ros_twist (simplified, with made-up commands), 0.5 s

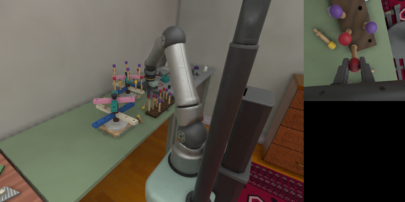R 446 -300 137, 0 0 -100, -97 26 0, 21. Base. Camera -98 526 618, 48 -75 -46, -83 -55 4

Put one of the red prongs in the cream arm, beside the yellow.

twist: {linear: {x: 0.109, y: 0.050, z: 0.101}, angular: {x: 0.00, y: 0.00, z: 0.00}}
gripper: {position: 0.000}
cmd_vel: {linear: {x: 0.000, y: 0.000}, angular: {z: 0.000}}
